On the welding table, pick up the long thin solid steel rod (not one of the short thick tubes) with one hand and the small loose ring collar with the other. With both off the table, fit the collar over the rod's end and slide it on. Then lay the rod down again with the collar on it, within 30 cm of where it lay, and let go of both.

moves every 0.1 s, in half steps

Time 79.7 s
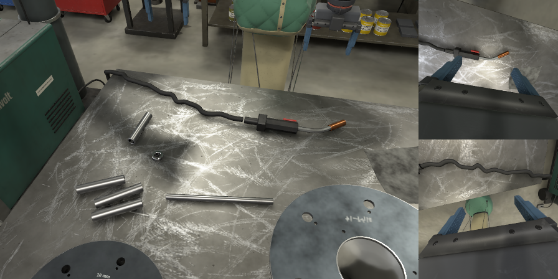C547 R469626495500600500402500522110e381590584 L589629454500600500598500478110e712594476

R502498503500500500460 L502498503500500500460
R502498499500500500460 L499500498500498500460
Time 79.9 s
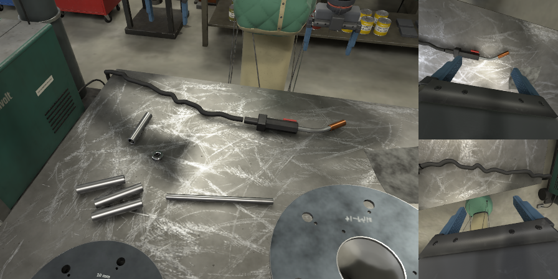C547 R469626495500600500402500522094e381590584 L589629454500600500598500478107e712594476

R501502492500498500464 L492506489500492500460
R502510479500496500500 L480514472500484500460
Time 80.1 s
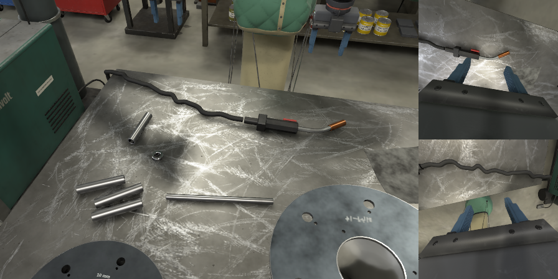C547 R469627493500600500402500521070e381591583 L588630453500600500598500482070e711594475

R500520466500494500500 L467524457500474500475
R497528451500494500500 L458530444500468500500
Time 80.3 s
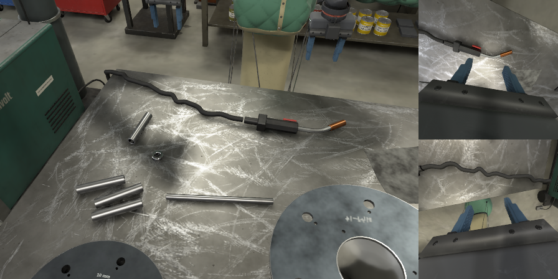C547 R468629489500600500402500519069e382591580 L584633448500600500600500492056e707595473

R496536439500492500500 L452534436498464501500
R496540432498490501500 L450536433498460501500e439510463
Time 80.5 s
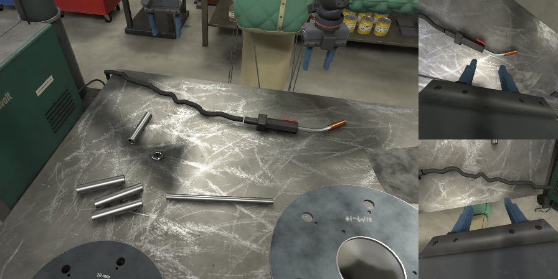C547 R468634482500600501401500516069e383592576 L578637440500600500600500505049e702596469

R497542431498488501500e515508442 L448538434498458501500e436510462
R496540432498490501500e518506443 L449534436498460501500e437512464
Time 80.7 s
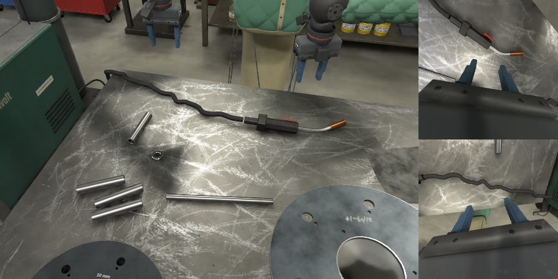C547 R467638475500600501401500512069e384593571 L573642433500600501598500520049e696597466

R496540432498490501500e520508439 L449536436498460501500
R497540431498490501500 L450536433498460501500
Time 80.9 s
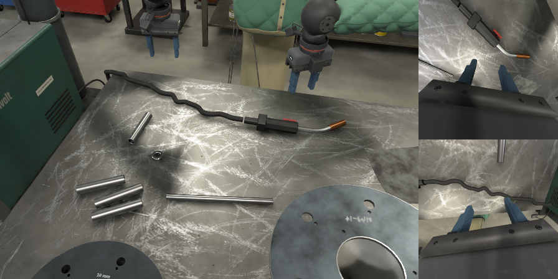C547 R466643467500600501400500509069e386593566 L567645426500600501594500533049e690598462

R498538428497488500500 L450536433498460501500
R496540429497490500500 L451536434498462501500
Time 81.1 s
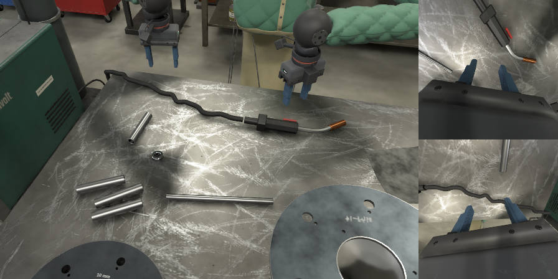C547 R466647460500600500400500504069e387595561 L562650419500600501589500546049e684599459

R496540429500490500500 L450536433498460501500
R496540432500490500500e528514436 L450536433498460501500
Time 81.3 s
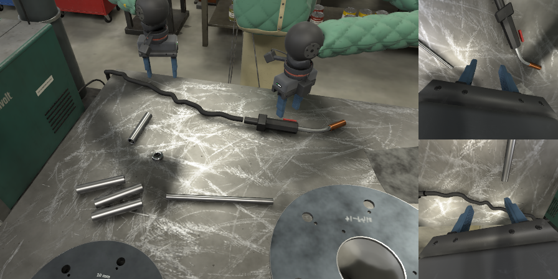C547 R465652452500600501400500501069e389597556 L556654412500600501581500558049e677601457

R497540431498488501500e527516439 L448536434498460501500
R496540429498488501500e531516436 L448536434498460501500
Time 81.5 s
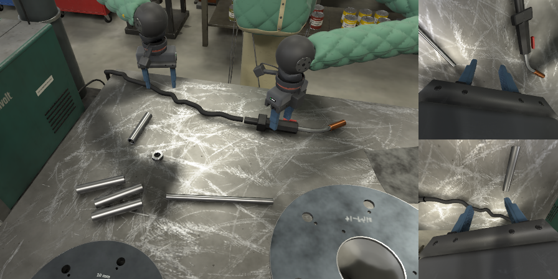C547 R464656445500600501400500497069e392598551 L551658405500600501572500569049e670603454

R497540431498490501500 L450534433498460501500
R498540428497490500500 L450536433498460501500
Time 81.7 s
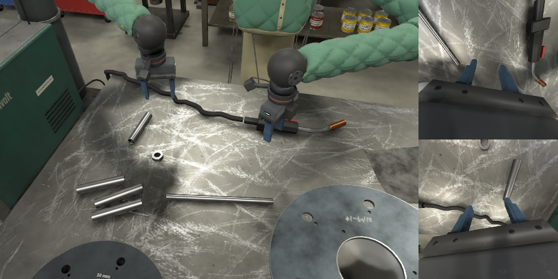C547 R464661437500600500400500493069e394599545 L545662398500600501562500579049e663605452

R496540429497490500500 L450536433498460501500
R494540430498490501500 L448536434498460501500
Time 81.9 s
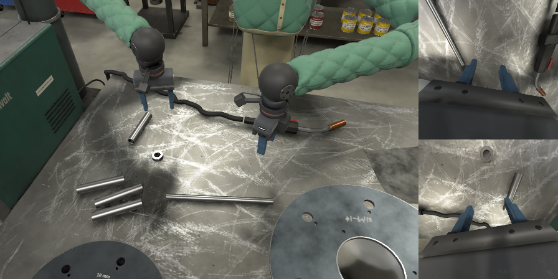C547 R463666430500600500401500490069e397601540 L540666391500600501550499587049e655607450

R497540431498490501500e543518433 L448534434497460500500
R497540431498490501500 L450534433497460500500e395520491
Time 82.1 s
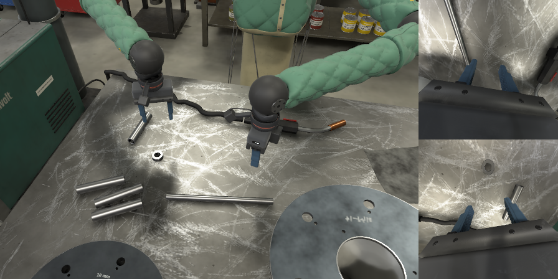C547 R462670422500600500401500486069e400603535 L534670384500600501537499593049e646609449

R497538431498490501500 L450534433498460501500
R496534436498490501500 L451532434498462501500
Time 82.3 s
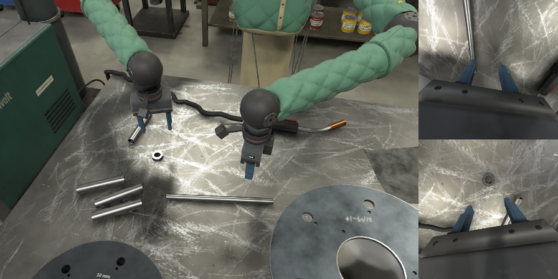C547 R462674415500600500402500482069e404604530 L529674377500600501524499597049e637610448

R498530445498492501500 L454534439498464501500
R499520461498494501500 L464524452498470501500
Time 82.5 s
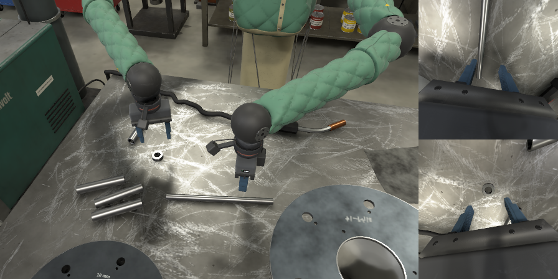C547 R461678410500600500402500480069e407606526 L524678370499600501512499599049e628612448

R501512477 L478514469498480501500
R503504490 L490504485497490500500
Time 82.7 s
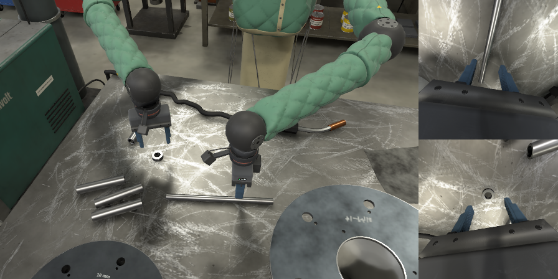C547 R461679407500600500402500479069e409607524 L522679367499600501505499600049e622614449

R503498498500498500500
hold
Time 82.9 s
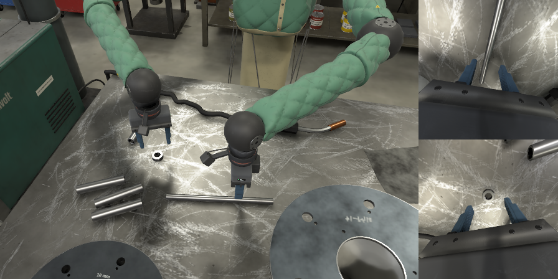C547 R461679407500600500402500478069e409607523 L522679367500600500505500600049e621614449

hold
hold
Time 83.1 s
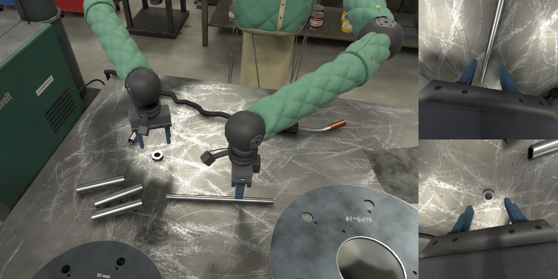C547 R461679407500600500402500478069e409608523 L522679367500600500505500600049e621614449

hold
hold
R505494504 L504494502
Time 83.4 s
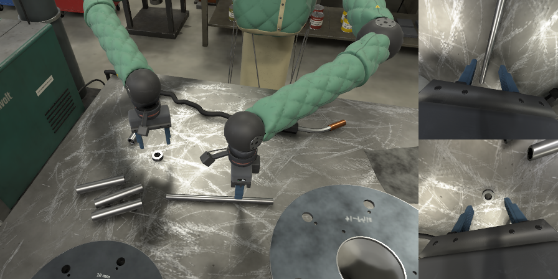C547 R461680407500600500402500478069e409608523 L522679367500600500505500600049e621614449

R505492504
hold
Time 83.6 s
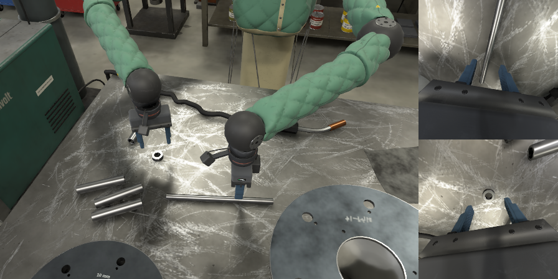C547 R461679407500600500402500478069e409607523 L522679367500600500505500600049e621613449

L502496503
hold
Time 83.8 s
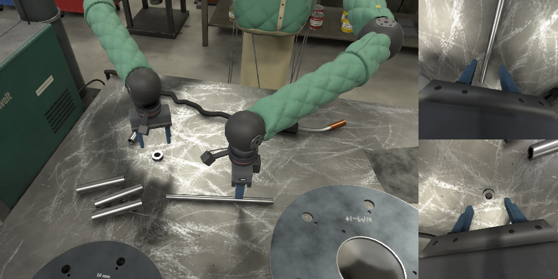C547 R461679407500600500402500478069e409607523 L522679367500600500505500600049e621613449

R501500502 L500498503
R501506502 L492504503
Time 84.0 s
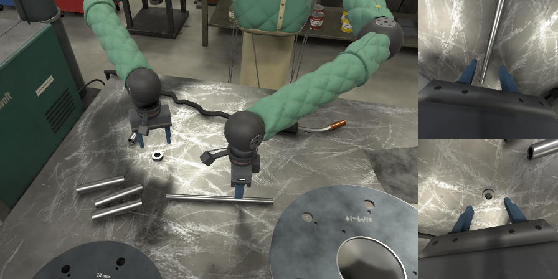C547 R461679407500600500402500478069e409608523 L521679367500600500505500600049e621614449

R501516502 L481514504
R501534502 L461530503
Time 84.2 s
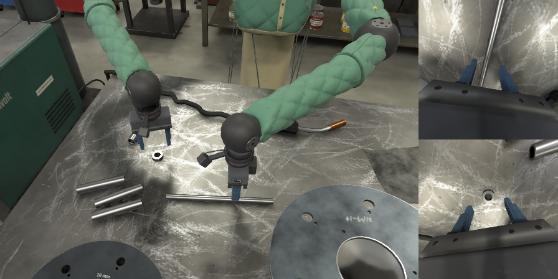C547 R461682407500600500402500478069e409608523 L519681367500600500505500600049e618614449

R501548502 L448542503
R501550502e518528480 L449548504498502501500
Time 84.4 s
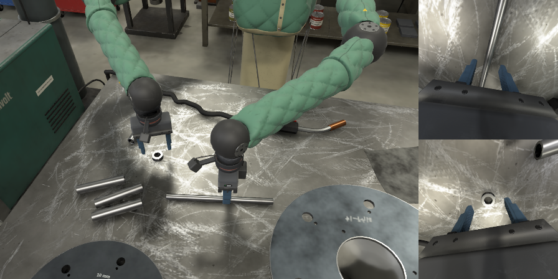C547 R461688407500600500402500478069e409611523 L513686367500600500505500600049e612617450

R501542502 L466546504
R504528502 L486538505
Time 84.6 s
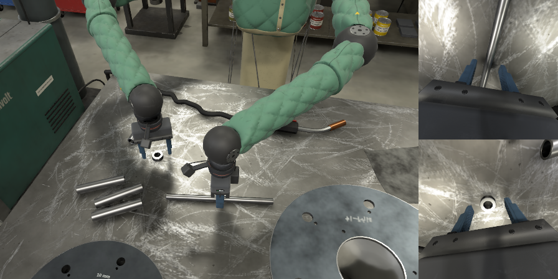C547 R461692407500600500402500478069e410612522 L509692367499600500506500600049e607620451

R505516504 L500522503
R504506502 L504510502500500500500
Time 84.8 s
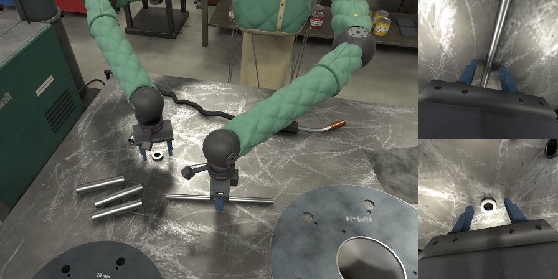C547 R461694407500600500402500478069e410613522 L509694367499600500506500600049e606621451

hold
hold
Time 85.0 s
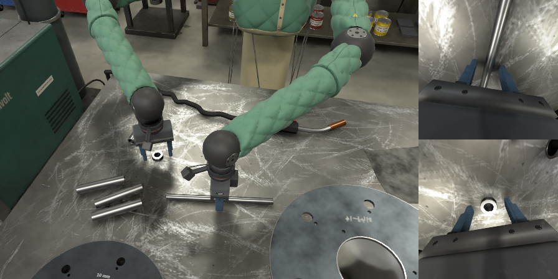C547 R461694407500600500402500478069e410614522 L509694367500600500506500600049e606622451

R501498502500500500460 L502496503500500500460
R501496502500500500460 L502496503500500500460
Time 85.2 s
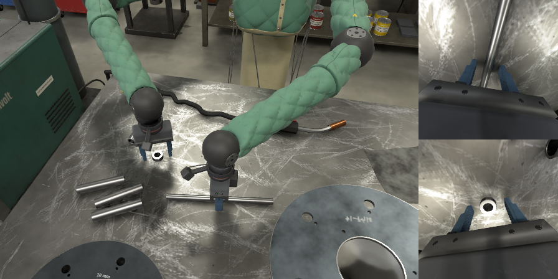C547 R461694407500600500402500478069e410614522 L509694367500600500506500600049e605622451

R504496502498500501460 L504496502500500500460
hold
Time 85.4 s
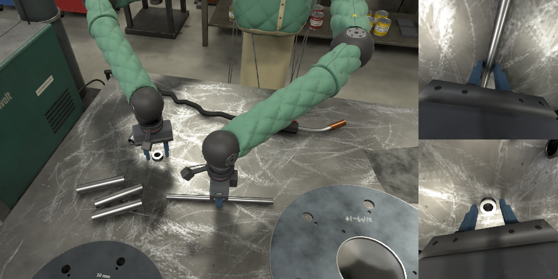C547 R461694407500600500402500478037e410614522 L509694367500600500506500600017e605622451

R502496503500500500460 L502496503498500501474
R501496502500500500490
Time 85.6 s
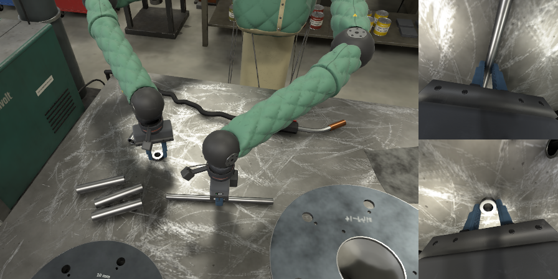C547 R461694407500600500402500478035e410614522 L509694367500600500506500600017e606622451

R501496502500500500490 L502496503
R503496500500500500490
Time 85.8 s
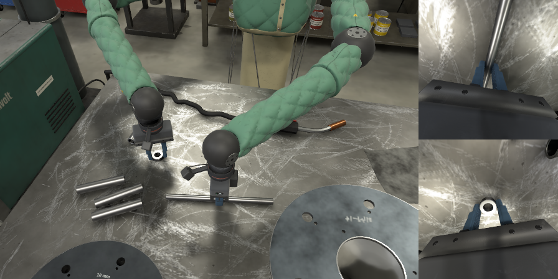C547 R461694407500600500402500478035e410614522 L509694367500600500506501600017e606622451

hold
hold
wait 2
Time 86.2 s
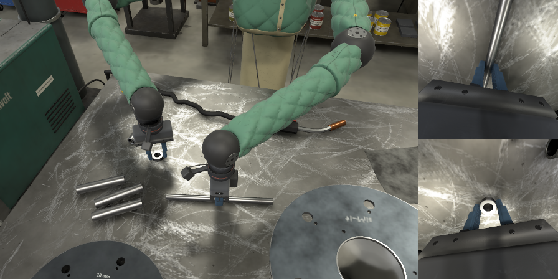C547 R461694407500600500402500478035e410614522 L509694367500600500506500600017e606622451

R502482503 L502494503
R502466503 L502490503
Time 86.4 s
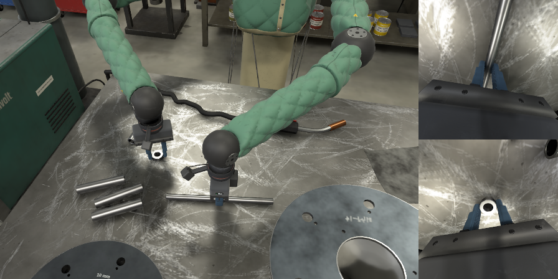C547 R461693407500600500402500478035e410614522 L509694367500600500506500600017e606622451

R503438498498498497500 L502486503
R505420494496496491500e505484494 L504480502e464510508
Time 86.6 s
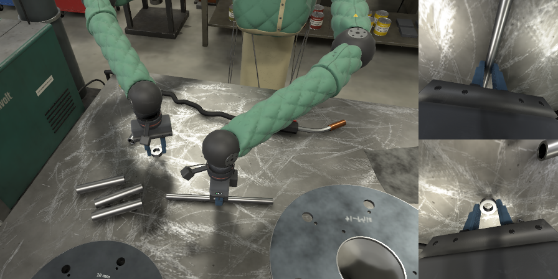C547 R461687407502600499403501477035e409612523 L509694367499600500506500600017e606622451

R505424487492492479500 L504470502e460504506
R506446481489488471500 L503466505e462498505
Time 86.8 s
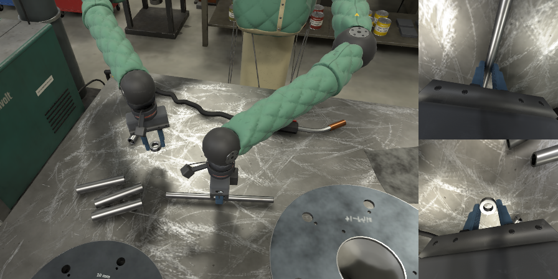C547 R461679405510599496404509474035e408610524 L509691367499600500506500600017e607621451

R507464478487486468500 L502458503
R507466473486486466500 L503456500
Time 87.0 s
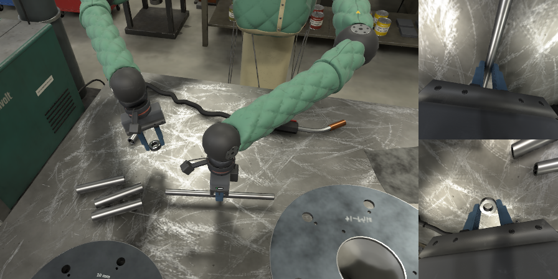C547 R462676402522597493407519468035e407612526 L509688367499600499506501600017e607619451

R507466473486486466500 L506452501
R510466476486486466500 L506456505501502502500
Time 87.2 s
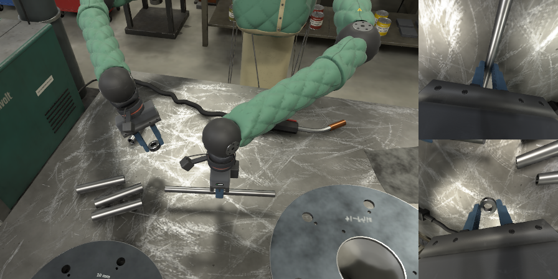C547 R462673399534594490411528463035e406615527 L509684367499600500506501600017e608617450

R508464477486486466500e512536489 L509452506
R508464477484486464500e516538484 L509450509501504502500
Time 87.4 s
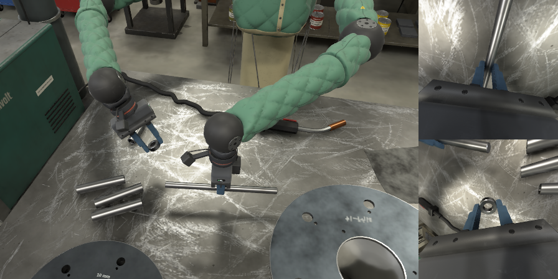C547 R463670397546588487418537457035e405618528 L510680368499600500507500600017e609615450

R508462477486486466500 L510452510501506502500
R507464478486486466500 L513454511500506503500
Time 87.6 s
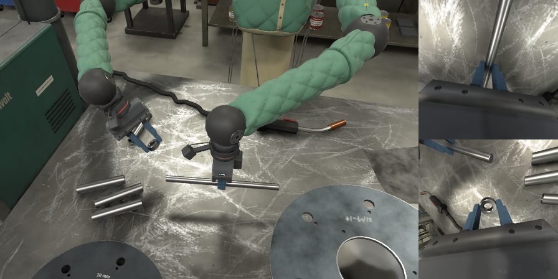C547 R464666394557581486425544451035e406621528 L511675369498600500509500600017e611612450

R507464478486486466500 L515454511500506503500
R505462477487486465500 L518452512500508503500
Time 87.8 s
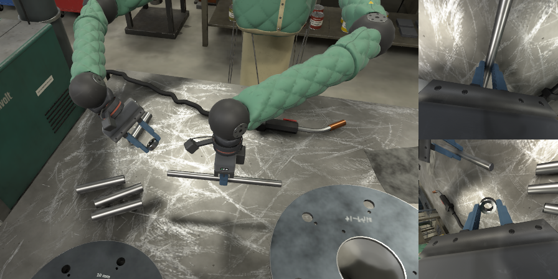C547 R464664392564575485431548446035e407624527 L512672369497600500511500599017e614611449

R507460478487486465500 L518450514501508504500
R505460479486486466500 L519454516501508504500
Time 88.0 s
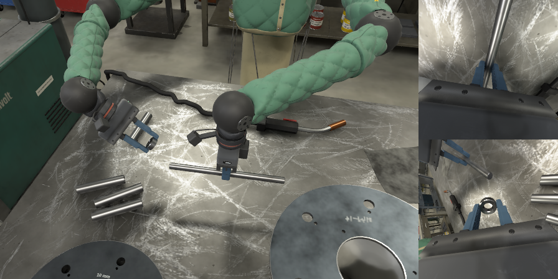C547 R464659389576563486443555439035e409628525 L514667371496600500514500599017e618609449

R505462479484486464500e546536455 L516456516502508503500
R505462479486486466500 L514460512501508502500
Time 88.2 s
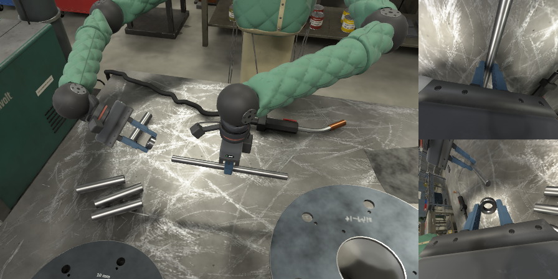C547 R464656387584552487453558434035e411631523 L515663372495600501518500598017e621607449

R503460480486486466500 L513464511500506503500
R506460481486486466500 L511468509500504503500
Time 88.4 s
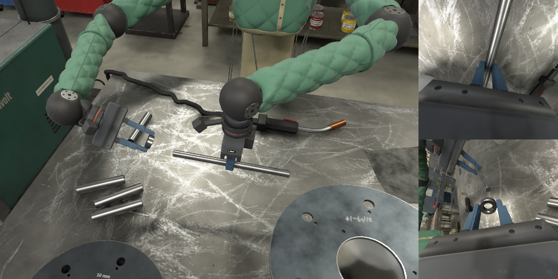C547 R464652385590541489464560428035e415634520 L516661373494600501520500598017e623606448

R509464481487488468500 L513474508501504502500
R517470483489488471500 L509478506
